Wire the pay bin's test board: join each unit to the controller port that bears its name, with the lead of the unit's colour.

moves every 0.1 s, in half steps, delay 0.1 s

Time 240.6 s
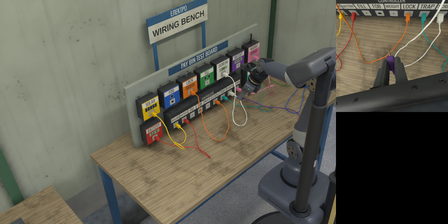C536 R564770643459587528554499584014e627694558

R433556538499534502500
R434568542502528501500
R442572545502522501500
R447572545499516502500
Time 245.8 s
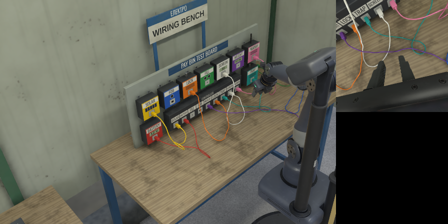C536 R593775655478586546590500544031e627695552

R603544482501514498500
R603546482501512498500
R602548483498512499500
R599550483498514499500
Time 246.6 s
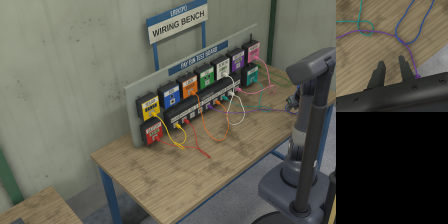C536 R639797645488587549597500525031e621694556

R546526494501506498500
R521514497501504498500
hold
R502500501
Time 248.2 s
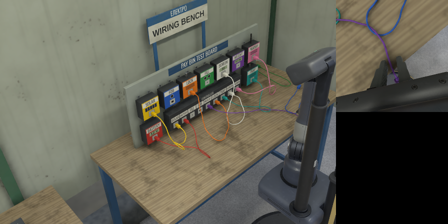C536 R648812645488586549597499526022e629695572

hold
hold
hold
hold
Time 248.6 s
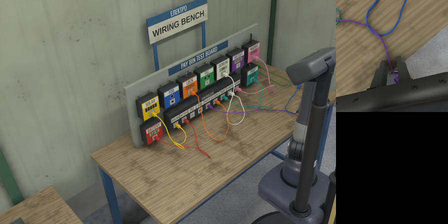C536 R648812645488586549597499526022e629695572

R502502501498500499500
hold
hold
R503500503
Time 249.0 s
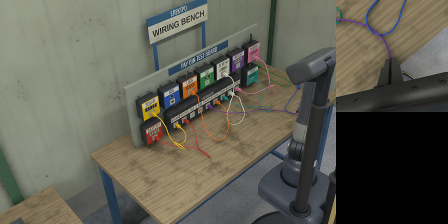C536 R648812645487587548597500526003e629695572

R497488503500502500500
R492474504500506500500
R483462504501512498500
R478460505500518500500
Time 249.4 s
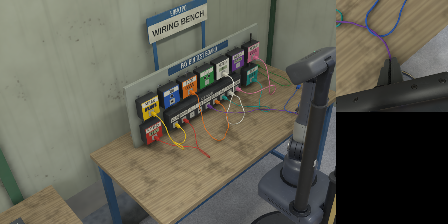C536 R647809646489587549597500523003e626694566

R473476504500526500500
R472494506500532500500
R472502508499534502500
R474502507500534503500
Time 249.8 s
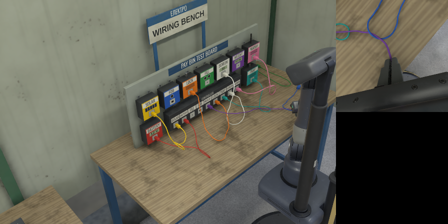C536 R641805647500587550600499503003e623694561

R475502505502534501500
R473502504502532501500
R473502504499534502500
R473502504499536502500
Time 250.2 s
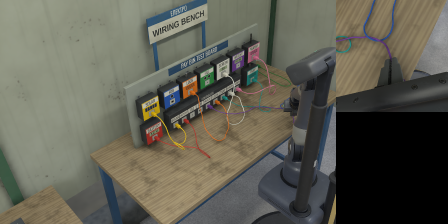C536 R636805648510586549598499481003e624694560

R474502507500536500500
R472504506502538501500
R473504504502538501500
R473502504499536502500
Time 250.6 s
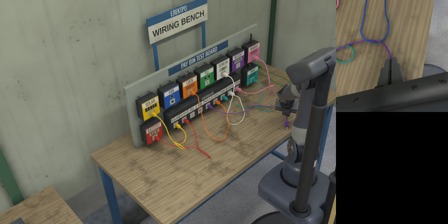C536 R630806650523587544590499455003e624694565

R472508506499534502500
R472522503500530500500
R475528502502522501500
R479524503502516501500
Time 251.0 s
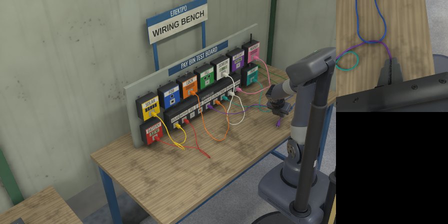C536 R624808651534587537575499434003e621695574

R487516503500510500500
R494508501500504500500
hold
hold
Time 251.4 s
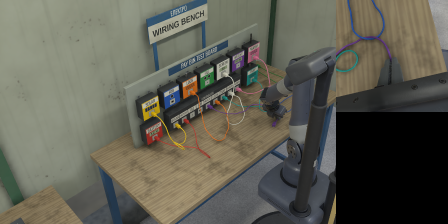C536 R621812651536586535570499428003e618696580

hold
R502500501500500500531
hold
hold
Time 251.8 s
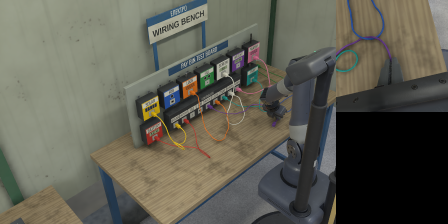C536 R621812651536586535570499428006e618696580

hold
hold
hold
R501492498
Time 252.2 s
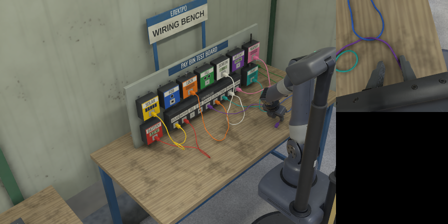C536 R621812651536586535570499428034e618696580

R501476498
R512460507
R534446525500496500500
R558446543500494500500
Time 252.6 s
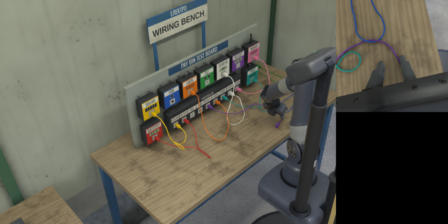C536 R622807652536586535570500429034e619695576

R571458559500494500500
R576470571500492500500
R574480577500492500500
R569486583501492498500
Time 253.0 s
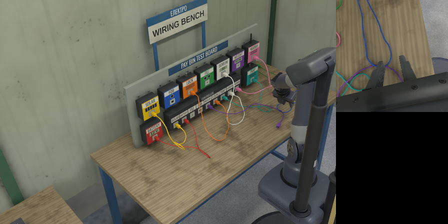C536 R638797665533587537574500433034e623695578

R562492588500492497500
R559498592501492498500
R553504596500492500500
R548508599500492500500
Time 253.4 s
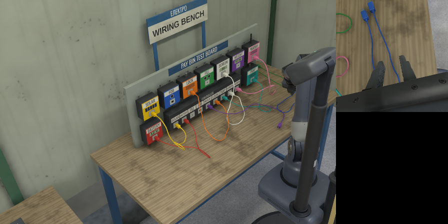C536 R651796682532587538578499437034e626698589

R542514600501492498500
R538516599501492498500
R532520599501492498500
R525518586503494500500
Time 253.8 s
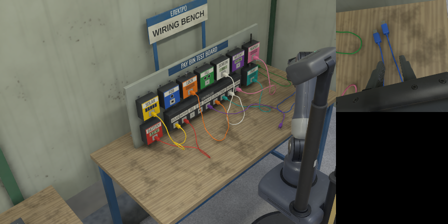C536 R662799706529587540582499442034e633709611

R516514560502496501500
R508508535
R501502514501498498500
R499500502
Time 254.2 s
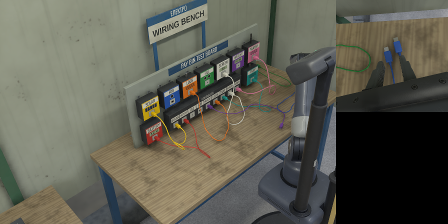C536 R666802718528587541583500444034e635714619

hold
hold
hold
hold
R498498496
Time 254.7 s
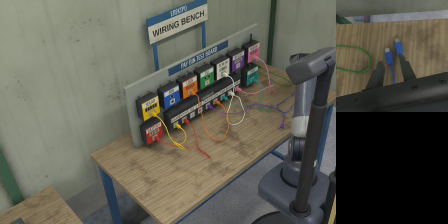C536 R666802718528587541583499445034e635714619

hold
hold
hold
R498508509500500500496
R497518516
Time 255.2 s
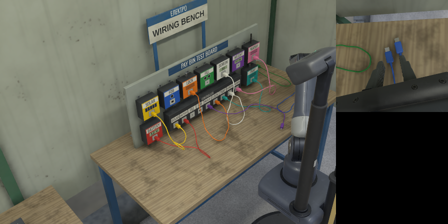C536 R665802718528587541583499445033e635714619

R496526515500502500500
R498528509
R499528504
R500526500
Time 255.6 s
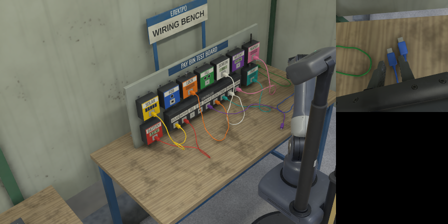C536 R665808721529587541583499444030e635717622

R498522499
R498518499
hold
R501502498
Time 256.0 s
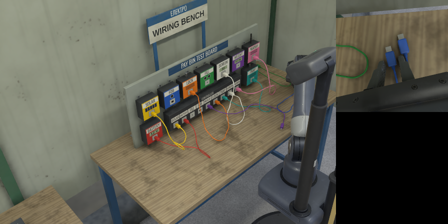C536 R665813721529586541583499444030e635719624

hold
hold
R501500498500500500470
hold
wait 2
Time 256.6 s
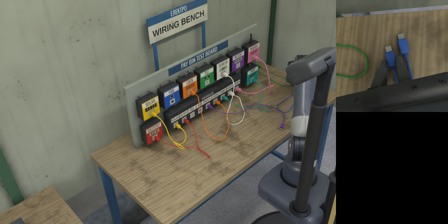C536 R665813721528587541583500444018e635719624

hold
hold
R501492498
R501476498
R490454487500496500500
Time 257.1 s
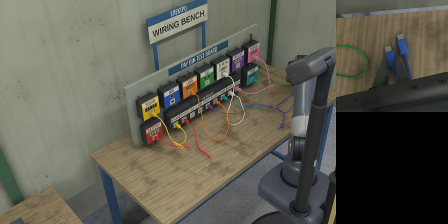C536 R665812721528587541583499444017e635719624

R471438466500488500500
R452438442500480500500
R439458426500474500500
R432474418500470500500
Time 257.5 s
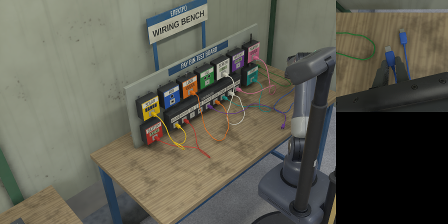C536 R656799710523586545590499456017e631708610

R428480415499468502500
R427484416499470502500
R424488419500470500500
R423492421498470499500
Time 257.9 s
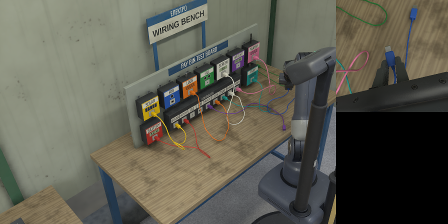C536 R641796694513586549597499475017e627701596

R420494421499470502500
R419498423499470502500
R419498423499470502500
R419498423499472502500
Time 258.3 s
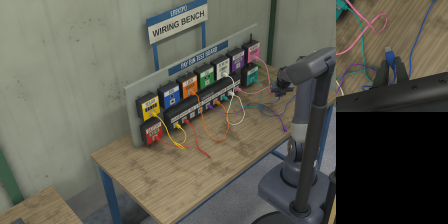C536 R623795678502586550600499498017e624696580

R419498423500472500500
R417498421500470500500
R419498423499470502500
R415498427499472502500
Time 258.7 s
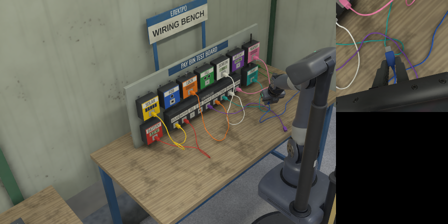C536 R605794661491586550598499519017e623694566

R411496432499472502500
R404496437499474502500
R399496443499476502500
R397498449499476502500
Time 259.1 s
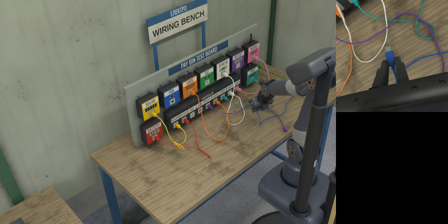C536 R582794645481586547591499540017e627694557

R395498455499478502500
R392498461497480500500
R390496469499480502500
R390496489499482502500
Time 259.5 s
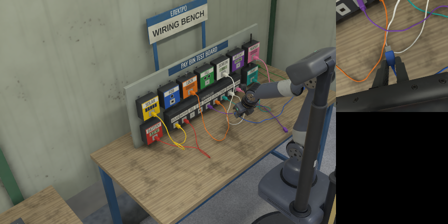C536 R562793637475587543585499553017e626694561

R390498513499484502500
R398502535500488500500
R411506551502492501500
R425512557500494503500
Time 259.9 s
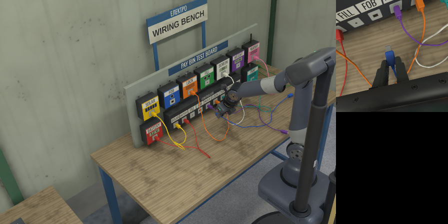C536 R537794643470587540578499562017e609696575

R443522554
R457526545
R470524533
R483516520
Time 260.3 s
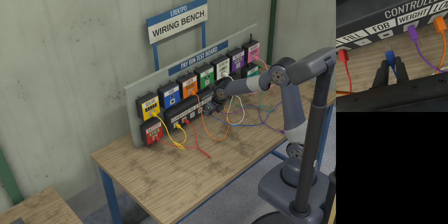C536 R527799653469587539578500563017e599700585

R495506509
hold
hold
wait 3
R502498501
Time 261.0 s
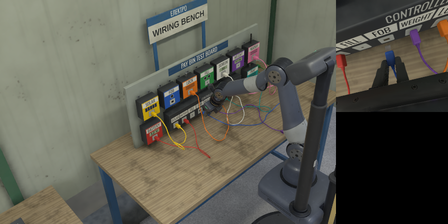C536 R526800655469587539578500563017e598701586

hold
R503500500
R503500500
hold
R502498501
R496500507500498500500
R491502514500496500500
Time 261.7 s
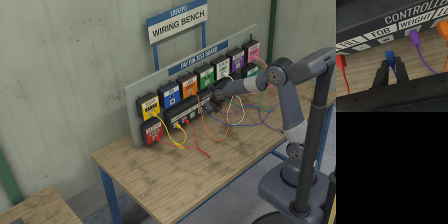C536 R526800655468587539577500564017e597701586

R490500515
R490498515
R491498514
R491500514
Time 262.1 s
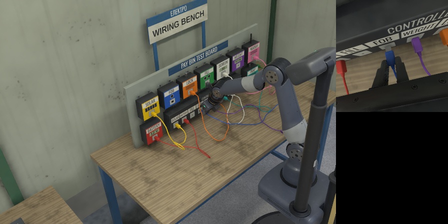C536 R524800658468587538576500565017e596702588

R489500514502500501500
R486500517
R483500520503500503500
R483498520505500504500
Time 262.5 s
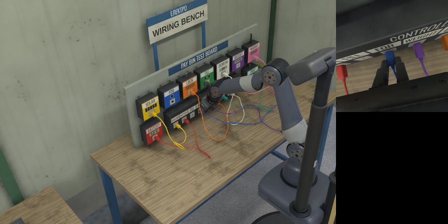C536 R522800660468587538576499565017e594704590

R483498520
R485498519
R494498511503500503500
R500500503502500501500
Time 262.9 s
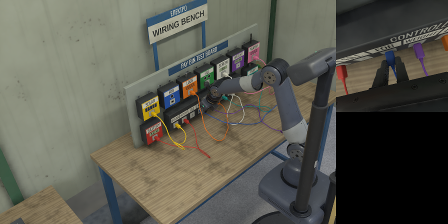C536 R522800660468587538576499565017e594704590

R502500501
hold
hold
R500498503500502500514
hold
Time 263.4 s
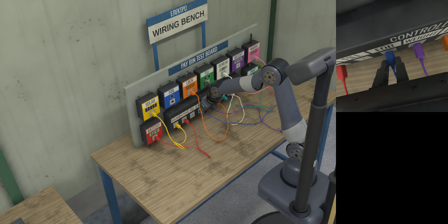C536 R522800660468587539576499565017e594704590

R502500501500500500500
hold
R505492497
R512476489
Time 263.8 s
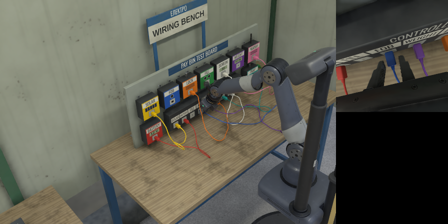C536 R522801660468587539576499564031e594704590

R523456478500498500500
R538436464500494500500
R551424457500490500500
R562420453500486500500
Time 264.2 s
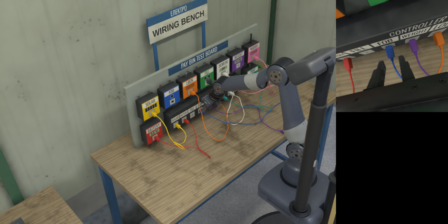C536 R527792656468587538575499566031e601700584

R569428454500480500500
R577436454500472500500
R580448460498466499500
R576464467498464499500
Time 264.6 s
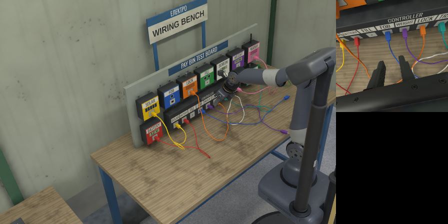C536 R543774644461586532562499579031e622694565

R573476472500462500500
R569486476500462500500
R566496482500462500500
R563502487500462497500
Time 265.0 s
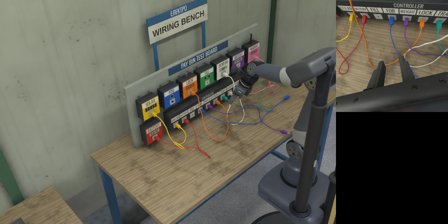C536 R559770638453586519537499593031e628694556

R561506488500462497500
R559512491500462500500
R558516493500462500500
R558520493501462498500
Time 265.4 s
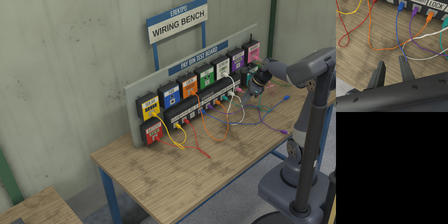C536 R570771635450586507513499599031e627695555

R556522495501460498500
R555524496500460497500
R555526499498462499500
R554528498500462500500
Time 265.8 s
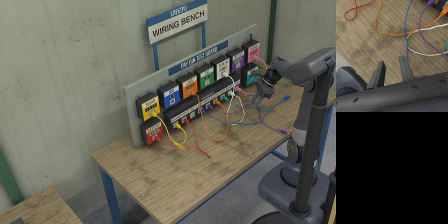C536 R583776633450587492483499599031e624694560

R552530499501462498500
R553530502501462498500
R553532502500462500500
R553534502500462500500
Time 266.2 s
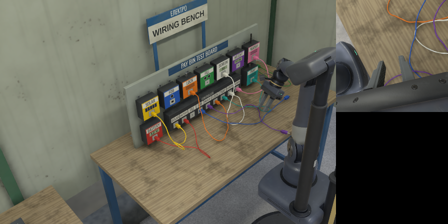C536 R596783633455586477452499588031e624695572

R553536502501462498500
R551536504501462498500
R551536504500462497500
R550538505500464497500
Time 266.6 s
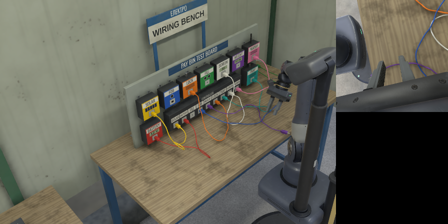C536 R606790633463586466432499573031e625696580

R550540505500464500500
R550540508500462500500
R542532506501470498500
R529522503501478498500
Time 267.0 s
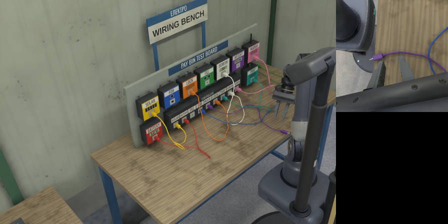C536 R617798634474586457414499551031e626699591

R517512501500488500500
R507506501500496500500
hold
hold
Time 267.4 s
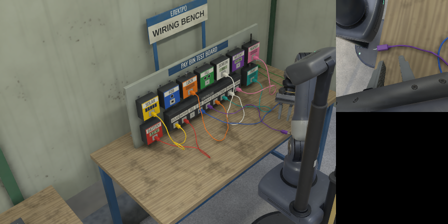C536 R621802635478586454409499542031e627700594

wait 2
R498498499
R497500500
hold
R500500500
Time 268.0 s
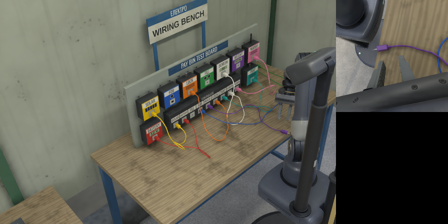C536 R621802635479587455409499542031e627700594

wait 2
R500500500495522488500
R500500500489548473500
R500498500484570463500
R501498498482584456500
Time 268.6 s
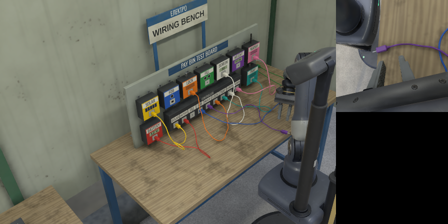C536 R621802635479587455418510557031e627700594

R501500498480590452500
R500500500480592452500
R500500500480592452500
R500500500478592451500
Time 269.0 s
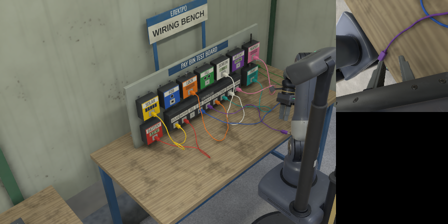C536 R621802635479587455487543589031e627700594

R498500499478592451500
R498500499480592452500
R501498498480592452500
R501498498478594451500
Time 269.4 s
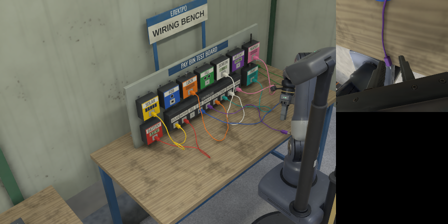C536 R621802635480587455553548570031e627700594

R500500500480592452500
R500500500480590452500
R500500500478592451500
R500500500478594451500
